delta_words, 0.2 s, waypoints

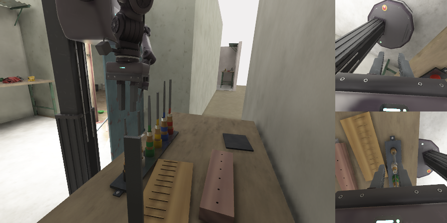R -113 122 460, -3 99 -10, -94 0 34, 26. L -190 223 1014, -20 96 -22, 98 21 5, 30. Base. Camera 379, 1 28 96, 100 -2 0

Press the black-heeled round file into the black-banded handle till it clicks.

R right 24 up 30 near 9 tipaway 0 L right 1 B500500500
